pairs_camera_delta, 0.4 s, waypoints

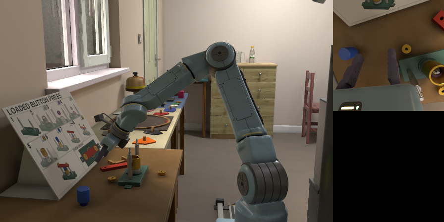R -213 146 1178, -55 78 28, 21 -19 96, 51. Camera 491, -1 -98 -19

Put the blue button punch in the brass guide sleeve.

position x=-39 y=+64 z=-99 rotation rx=+0.3 ry=-0.1 rz=+0.6
